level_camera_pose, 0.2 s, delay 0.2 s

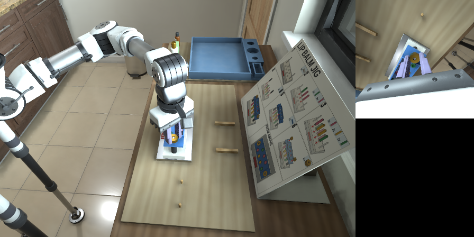R -25 508 439, 0 100 0, -78 0 -62, 25. Camera 612, -2 70 71, 100 3 0
R494627360500600500422500438025

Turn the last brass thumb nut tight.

R494627359500600500402500520019
